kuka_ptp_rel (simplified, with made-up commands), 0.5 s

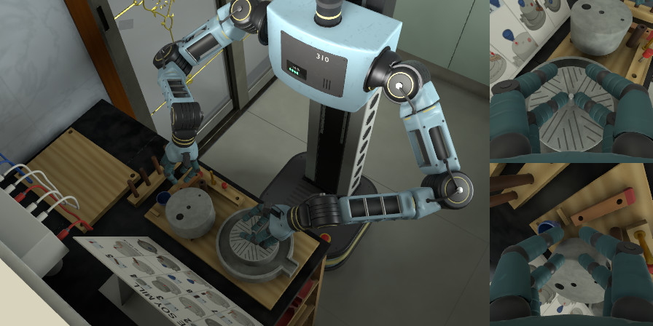R joints 49 42 -50 114 -132 103 85, 491 -190 905, 29 -9 -95, -80 52 -29, 16, tips 19 -16 131, 19 16 131, -19 16 131, -19 -16 131. L joints 32 50 -43 112 -104 47 -112, 514 82 916, 40 -71 -57, -87 -49 0, 30, tips 19 23 131, 19 -23 131, -19 -11 128, -19 10 128. Torso joints 671. Base. Camera 891 457 1996, -41 -39 -83, -61 79 -8

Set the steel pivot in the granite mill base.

L: PTP_REL {A1 1.80, A2 0.42, A3 0.81, A4 1.39, A5 0.46, A6 2.02, A7 2.06}
L: GRIP(31.8)
L: SET_thumb({thumb_x 0.0, thumb_y 1.0, thumb_z -0.1})
L: SET_middle({middle_x 0.0, middle_y -9.8, middle_z 3.2})
L: SET_ring({ring_x 0.0, ring_y 9.8, ring_z 3.2})
